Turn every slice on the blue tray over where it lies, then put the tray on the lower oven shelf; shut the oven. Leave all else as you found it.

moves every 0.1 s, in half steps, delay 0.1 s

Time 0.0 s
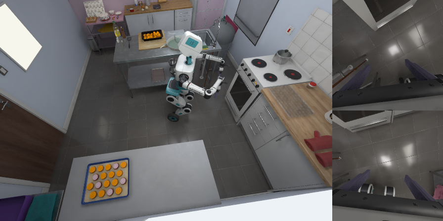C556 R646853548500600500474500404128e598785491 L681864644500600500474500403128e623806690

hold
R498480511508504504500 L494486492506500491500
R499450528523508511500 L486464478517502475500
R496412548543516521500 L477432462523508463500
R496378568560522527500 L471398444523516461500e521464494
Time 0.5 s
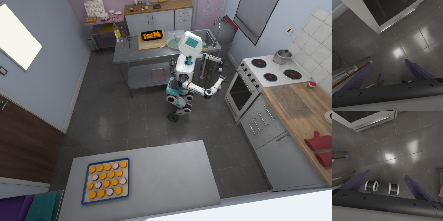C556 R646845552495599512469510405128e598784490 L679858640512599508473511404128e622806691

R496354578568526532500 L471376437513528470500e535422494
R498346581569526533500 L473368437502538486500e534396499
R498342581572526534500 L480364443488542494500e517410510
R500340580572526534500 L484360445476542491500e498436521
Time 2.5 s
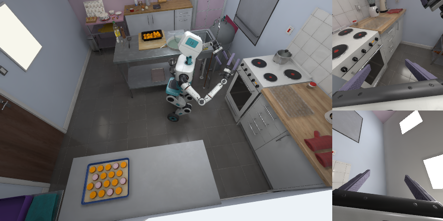C556 R666712547547433558437429469128e583803480 L669776611552560439424500435128e614781708

R509518421548498579500
R496548431547502580500
R481578442544508579500e431474454
R469604451542510581500
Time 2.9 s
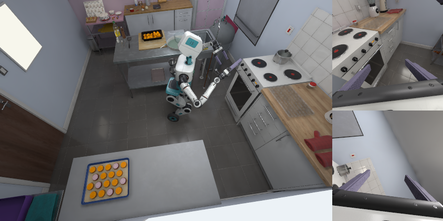C556 R667718531581455537484421440128e569794466 L669776611552560439424500435128e614781708

R461622457541510582500
R453628457539512583500
R450630460539512586500
R447628462539510586500
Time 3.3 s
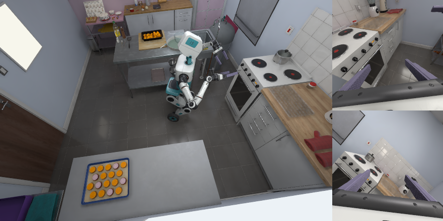C556 R657744521597502522520446418128e555788459 L669776611552560439424500435128e614781708

R445622463538510581500
R445616466537510577500
R454592475529508563500
R468562484519504543500
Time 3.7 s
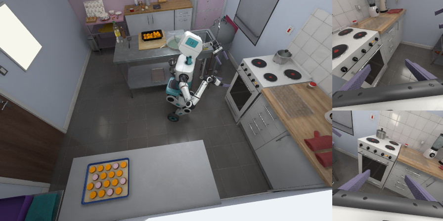C556 R645770514583550524533488406128e547783457 L669776611552560439424500435128e614781708

R484532492511502524500
R495512496
hold
hold
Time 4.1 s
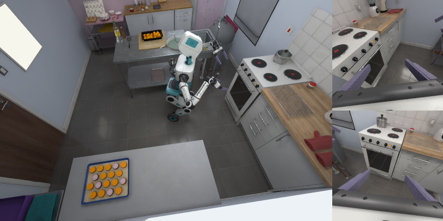C556 R642776512575560526533500406128e546782456 L669776611552561439424500435128e614781708

hold
B500500498
B500500493
B500500486
B500500479
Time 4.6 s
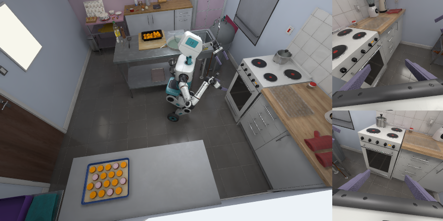C556 R641776511576561525532500405128e546782456 L669776609551560439423500436128e615781708

R499500498 B500500473
B500500467
B500500460
L499500498 B500500454
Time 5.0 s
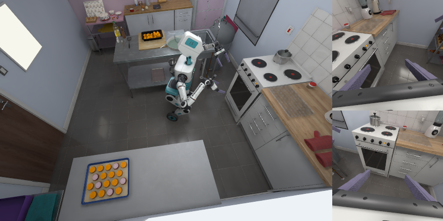C556 R633776502578560518523500403128e534782456 L670776598545561434417500444128e624781701

B500500448
B500500443
R499500498 B500500438
L502500499 B500500433
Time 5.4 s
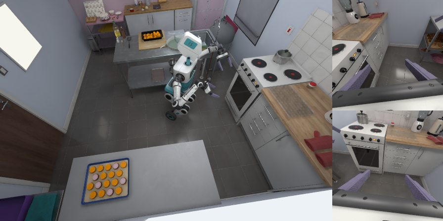C556 R616776487580560505507500400128e513782458 L668776576534561428409500458128e639781686

B500500429
L499500498 B500500426
R500500500500502500500 B500500423
B500500420
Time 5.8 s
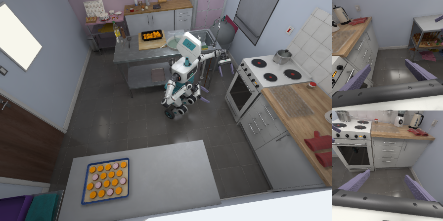C556 R591776472579560488485500401128e484782466 L661776547517561422402500479128e657781662

B500500418
B500500417
B500500416
B500500416
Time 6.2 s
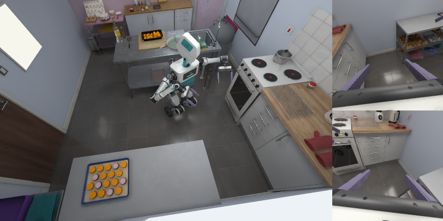C556 R559776463573560468460500408128e455782483 L646776517497561421400500504128e670781630

B500500416
B500500417
B500500419
B500500421
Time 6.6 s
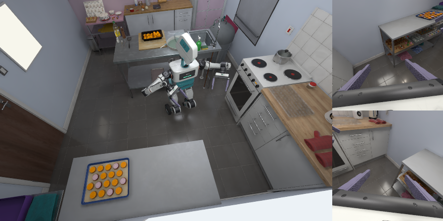C556 R525776461563560451438500421128e429782507 L623776492477561424404500529128e675781595

B500500423
B500500425
B500500429
B500500434
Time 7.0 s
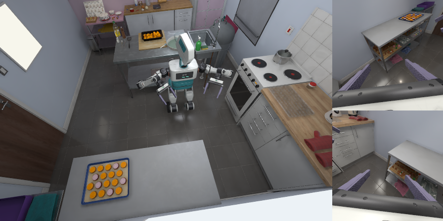C556 R495776467550560437422500438128e412782535 L597776475460561431413500550128e671781563

B500500438
B500500443
B500500448
B500500454
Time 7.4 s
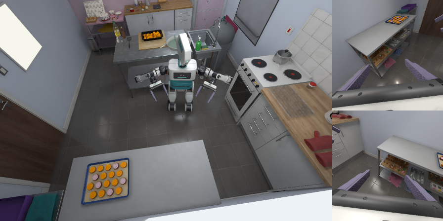C556 R472776477537560429412500453128e403782560 L574776466448561439424500565128e663781538

L503500500 B500500460
R502500499 B500500466
B500500473
B500500480
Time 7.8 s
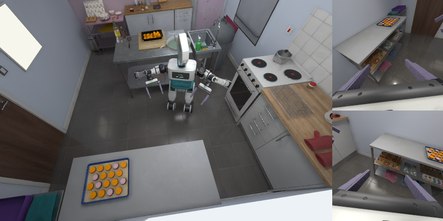C556 R459776485529560426407500464128e400782577 L559776463442561446432500573128e655781523

B500500486
R502500499500498500500 L503500500 B500500493
hold
hold
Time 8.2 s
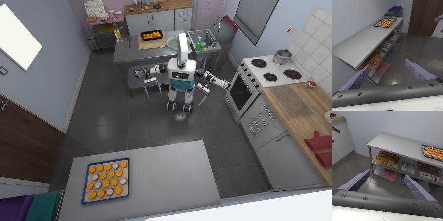C556 R456776488527560425406500466128e399782583 L555776462440561448435500576128e652781517

hold
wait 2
B503500494
B509500485
B515500475
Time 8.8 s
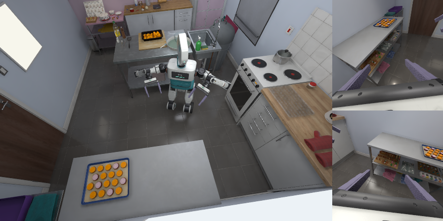C556 R455776488526560425406500467128e399782583 L554776462440560448435500576128e651781517

B520499466
R498500501 L497500500 B525499457
B530499449
B534498441
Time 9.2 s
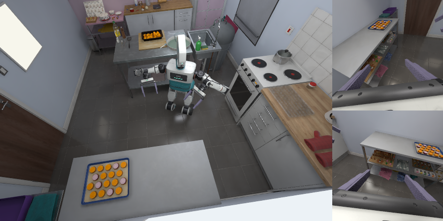C556 R443776489519560422403500476128e396782589 L539776453435560454443500582128e640781498

B537498435
L497500500 B540497430
R498500501 B543497426
B545497422
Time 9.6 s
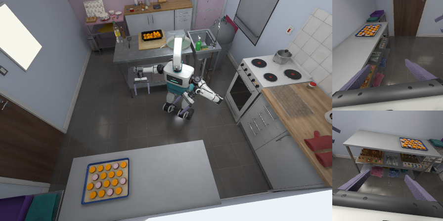C556 R419776494504560420400500495128e392782601 L506776440427560468460500592128e614781464

L498500501 B546497420
B546496420
B546496421
B545497422
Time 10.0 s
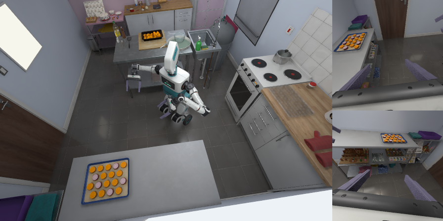C556 R391776507484560422402500519128e391782617 L462776433422561486483500599128e573781431

B543497425
B540497430
B537498435
R500500500 B533498442
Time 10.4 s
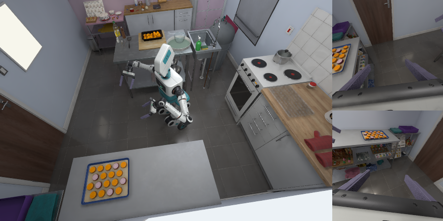C556 R367776524467560427409500541128e393782632 L420776437421561504506500600128e528781409

B529499449
B525499457
R502500499 B520499466
L502500499 B514500475
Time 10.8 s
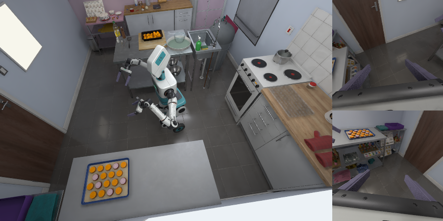C556 R354776540456560433417500555128e397782642 L393776445422561517522500598128e495781400

R502500499 L504498499 B508500485
R502498496 B504500494
B504500500
B510500503
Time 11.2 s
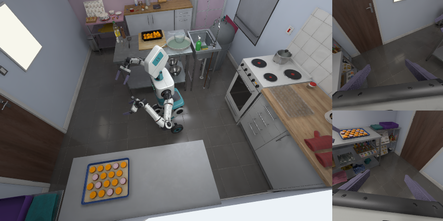C556 R351776545453560436419500559128e398782645 L384776448423561521527500596128e484781399

L499502498 B517500504
B525500505
B531500506
B537501508
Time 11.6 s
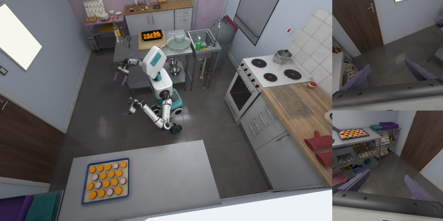C556 R344776541453560435419500558128e390782641 L379776445423560520525500597128e480781396

B543501509
B548500510
B553500511
B557501512
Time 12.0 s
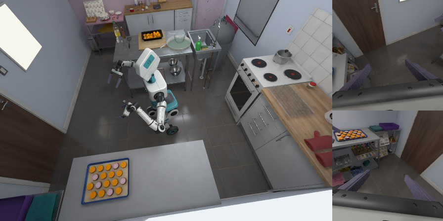C556 R327776531455560434417500556128e370782633 L364776436422560518523500597128e466781390

B561501513
B564501514
B567501515
B570501515
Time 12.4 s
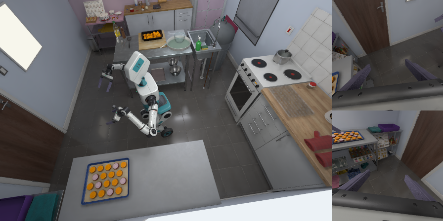C556 R303776516458560432415500553128e342782619 L344776422422560515519500598128e447781380

B572501515
B572501515
B572501516
B572501516
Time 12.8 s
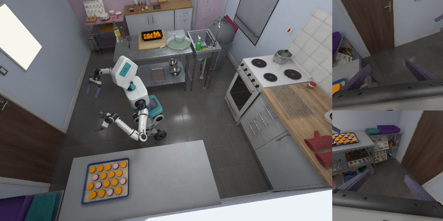C556 R275776496461560431413500549128e309782601 L320776405421561511514500599128e425781368

B571501515
B569501515
B567501514
B564501514
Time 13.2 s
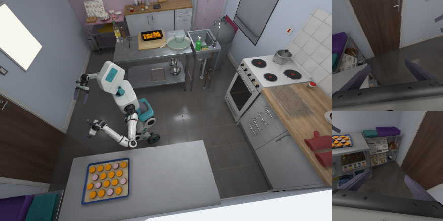C556 R248776475464560429411500545128e277782582 L297776386421561507510500600128e404781354

B560501513
B556500512
B552500511
B547500510
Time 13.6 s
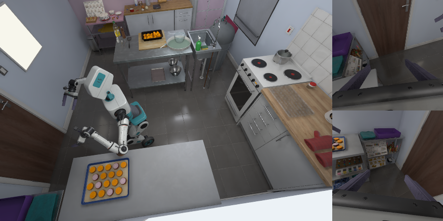C556 R225776457467560427409500541128e250782564 L278776369421561504506500600128e387781342

B541501509
B535501508
B529500506
B522500504
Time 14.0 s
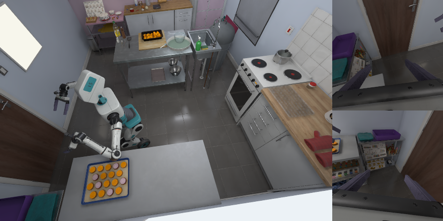C556 R210776443469560426408500538128e232782551 L266776357420561502503500600128e375781333

B515500503
B509500502
B503500502
B501500507
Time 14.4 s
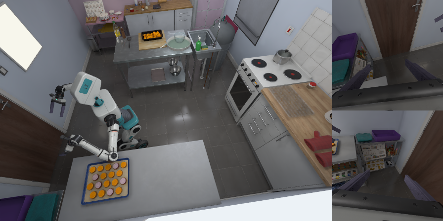C556 R204776438470560426407500538128e225782546 L261776353420561501502500600128e370781329

B502500515
B504500524
L500500497 B506500533
B508500542
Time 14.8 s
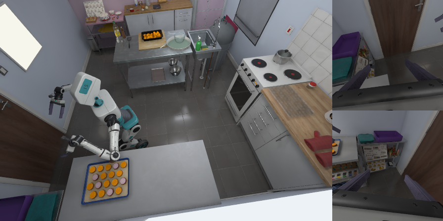C556 R205776432473560425406500534128e221782541 L265776349420561498498500600128e375781331

R500500497 L502500499 B509500549
B509501556
B510501562
L502500499 B511501568
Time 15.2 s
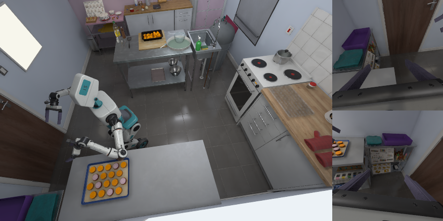C556 R208776411484560422402500520128e208783521 L279776338422561486483500599128e391781336

B512500572
B513501576
B513501579
R502500499 B514501581
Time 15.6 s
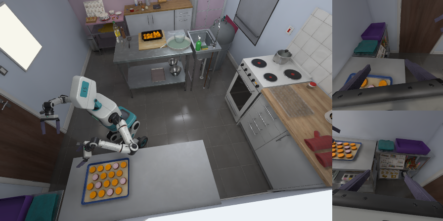C556 R218776381502560420400500498128e194782489 L304776326426560470462500593128e414781348

B514501581
L500500500 B513501581
B513501580
B513501578
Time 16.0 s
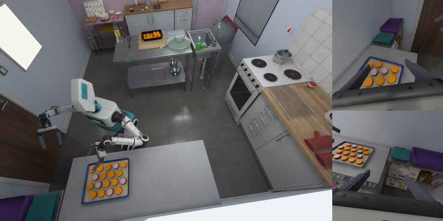C556 R237776351521560423404500473128e188783450 L334776318436560453441500581128e435781366

B512501574
B511501570
B511500565
B510500559
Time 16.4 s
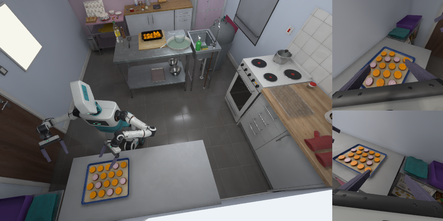C556 R261776329538560430412500452128e191783413 L363776318448560439424500565128e450781388

B509500552
R498500501 B507501545
B506501537
L497500500 B505500529
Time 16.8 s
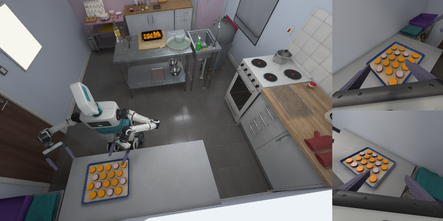C556 R281776316549560437421500439128e197783388 L383776322459560432414500552128e458781405

B504500520
R497500500 B502500511
L500500500
hold
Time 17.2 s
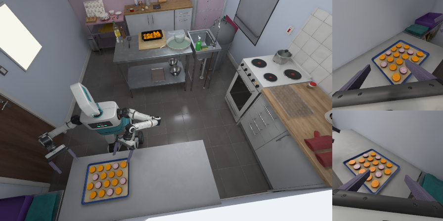C556 R289776312553560440425500434128e201783378 L391776325463560429411500546128e460781412

R498500501
hold
hold
hold
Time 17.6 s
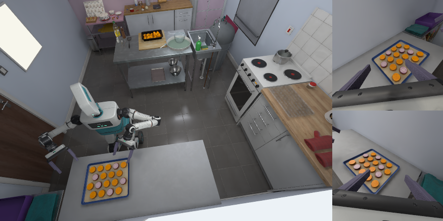C556 R289776312553560440425500434128e201782379 L391776325463561429411500546128e460781412

R511512502514502492460 L491508494500506500460
R526526505531506485460 L479516488498514501460
R542540506549508476460 L467526479500522503460
R552546509562512469460 L459532475500526503500
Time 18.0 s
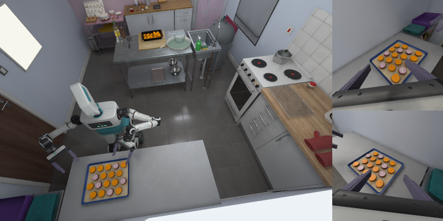C556 R293780313556565449424516437108e203783376 L388778323458560432415500552123e460782411

R553550511569516469467 L455536473498528501460
R553546511569518472500 L457536475498530501474
R550540510568520474500 L456534478497530502500
R546536508571522478500 L457534475498530504500
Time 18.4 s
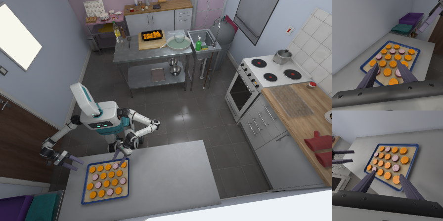C556 R304790315567570476427559467085e210788368 L378786317443559442428500570064e457788405

R542532506570524480500 L457536475500530503500
R541530502570528483500 L457536475498530501500
R536528498570530488500 L456536478498528501500
R534526492570532490500 L459536478497528502500
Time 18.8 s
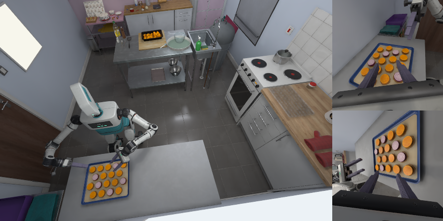C556 R314797316575566499435574518064e218792362 L369794312431557456446499584064e451794396

R529524486568534492500e522508486 L461536477497528502500
R524522479568536494500 L461538477498528501500
R521518472565538497500 L462538479498526501500
R519520466564540499500 L464542479500524503500
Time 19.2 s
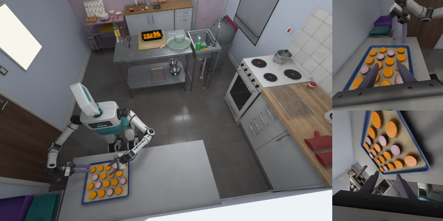C556 R320802312580559512450553568064e224794358 L360802307422556472466500594064e443799387

R512518459564542499500 L468546481498522501500
R508522454562544499500 L474548485498520501500
R505546456551540502500 L484552492
R503568463538530501500 L493552498500504500500
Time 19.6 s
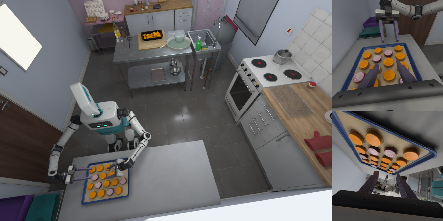C556 R322807303584553513476514596064e229796355 L353812304417554485482500598064e434802380

R500564480521518502500 L499538498
R500546493 L502524499
R499524498 L500510500
R500510500
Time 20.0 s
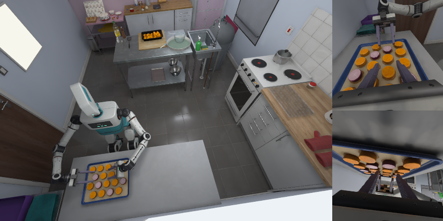C556 R322819299585552511487500599064e230801356 L353820303417554485483500598064e432806381

L500500500
hold
R500502500 L500504500
R500520500 L500520500
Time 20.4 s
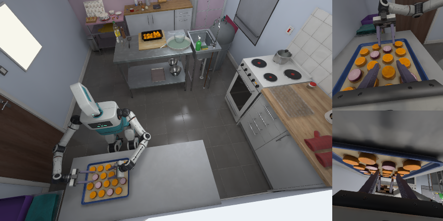C556 R322820299585552511487500599064e230801357 L353820303417554485482500598064e432806381

R500536500 L499536498e502508506
R500536500 L499536498
R500524500 L502524499
R500512500 L500512500
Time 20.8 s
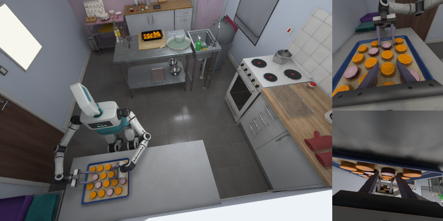C556 R322826299585552511487500599064e230804357 L353826303417554485483500598064e432808382

L500504500
hold
hold
R500500500502500499484 L500500500500500500484
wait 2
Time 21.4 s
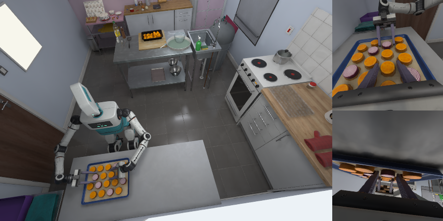C556 R322827299585552511487500599064e231804358 L353827303417554485482500598064e432809382

hold
hold
L500500500500500500497
R500488500494498499500 L500488500504496502497
R502468499487492500500 L499468498511492504497
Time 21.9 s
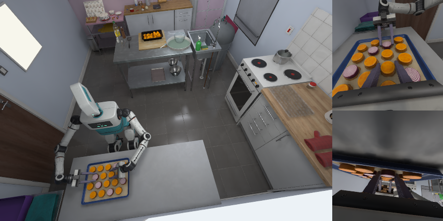C556 R322827299585551511487500599051e231804358 L353827303417554485482500598051e432809382

R503452500465478496500e500476490 L499452498532478509497
R503450500432458493500 L497450500566458515497
R503458500410444490500 L498458501590444520500
R503470500402440488500 L498472501597442523500
